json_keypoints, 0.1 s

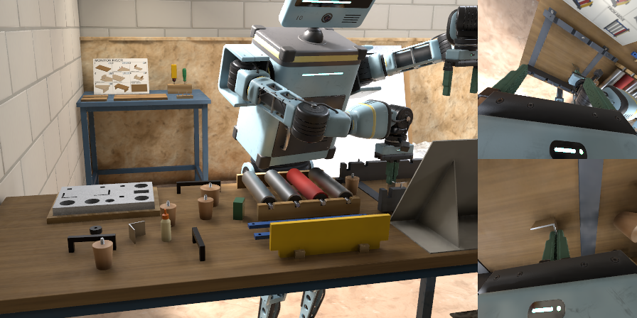R 393 105 889, 1 -1 -100, -21 -98 0, 2. L 500 244 1185, 0 1 -100, 0 -100 -1, 110. Base. Camera 1462 -1013 1363, -85 45 -27, 46 89 1
{"right": {"points": [392.6, 106.1, 1009.5, 395.6, 116.2, 889.4, 390.9, 94.5, 889.5]}, "left": {"points": [500.1, 242.5, 1304.6, 499.7, 178.6, 1184.0, 499.8, 308.6, 1185.2]}, "base": [0.0, 0.0, 0.000]}

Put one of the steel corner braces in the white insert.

{"right": {"points": [392.5, 106.1, 1015.0, 395.4, 115.2, 895.0, 391.1, 95.6, 895.1]}}
